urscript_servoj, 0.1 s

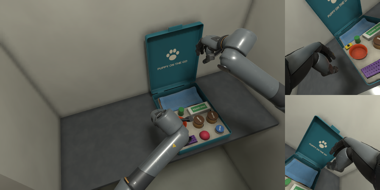R joints 39 42 -22 109 24 -81 41, 675 -216 415, 28 -1 -96, 96 -3 28, 29, tips 17 23 123, 25 68 125, 6 69 124, -15 70 121. L joints 34 30 -55 109 13 -84 65, 550 30 190, -3 0 -100, -100 2 3, 26, tips 17 -26 124, 25 -68 125, 6 -68 125, -13 -40 67. Torso joints 763. Base. Camera 150 202 930, 63 -16 -76, -34 -94 -9
servoj([0.6818, 0.7356, -0.3853, 1.8998, 0.4252, -1.4141, 0.7230]) # right
rq_move(177) # right
set_thumb([0.017, 0.023, 0.123]) # right
set_index([0.025, 0.068, 0.125]) # right
set_middle([0.006, 0.069, 0.124]) # right
set_ring([-0.015, 0.070, 0.121]) # right
servoj([0.5874, 0.5323, -0.9544, 1.8976, 0.2330, -1.4579, 1.1412]) # left
rq_move(187) # left
set_thumb([0.017, -0.026, 0.124]) # left
set_index([0.025, -0.068, 0.125]) # left
set_middle([0.006, -0.068, 0.125]) # left
set_ring([-0.013, -0.040, 0.067]) # left
set_torso([0.763])
set_base([0.000, 0.000, 0.0000])

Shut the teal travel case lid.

servoj([0.7950, 0.7011, -0.4137, 1.7861, 0.4109, -1.3836, 0.7118]) # right
rq_move(176) # right
set_thumb([0.017, 0.024, 0.123]) # right
set_index([0.025, 0.070, 0.125]) # right
set_middle([0.006, 0.070, 0.124]) # right
servoj([0.5413, 0.5933, -0.9315, 1.9500, 0.2290, -1.4412, 1.1216]) # left
set_thumb([0.017, -0.025, 0.124]) # left
set_base([0.000, 0.000, 0.0003])
